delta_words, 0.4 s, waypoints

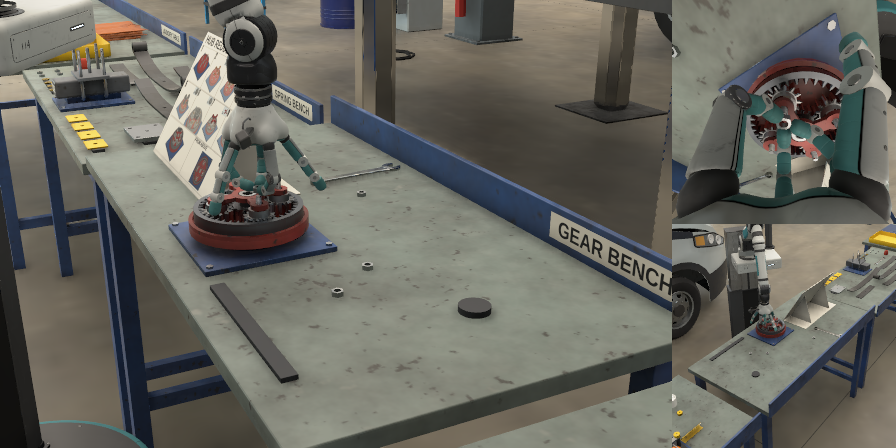R -136 478 1360, 0 100 0, -51 0 86, 14, tips 0 -15 132, 90 -29 145, 9 12 132, -9 12 132, -99 -32 140. Base. Camera 584, -1 37 93, 100 2 0

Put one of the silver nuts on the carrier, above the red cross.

R down 8 near 2 cw 1 close 14t500504497i500500500m497497498r502497498l500500500 B501500500
